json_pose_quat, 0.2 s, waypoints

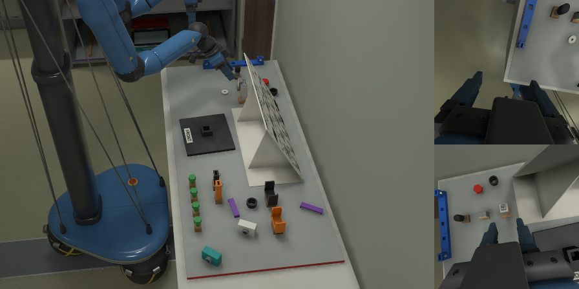R 530 52 162, 54 -1 -84, 0 -100 1, 40. L 410 355 232, 0 0 -100, 0 -100 0, 94. Base. Camera 257 -1551 1348, 10 71 -70, 99 -13 0
{"right": {"position": [0.530, 0.052, 0.162], "rotation": [0.003, 0.960, -0.001, 0.281], "gripper": 0.040}, "left": {"position": [0.410, 0.355, 0.232], "rotation": [0.000, -1.000, 0.000, 0.001], "gripper": 0.094}, "base": [0.000, 0.000, 0.000]}

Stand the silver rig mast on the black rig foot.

{"right": {"position": [0.539, 0.058, 0.158], "rotation": [0.002, 0.956, -0.001, 0.293]}, "left": {"position": [0.411, 0.354, 0.232]}}
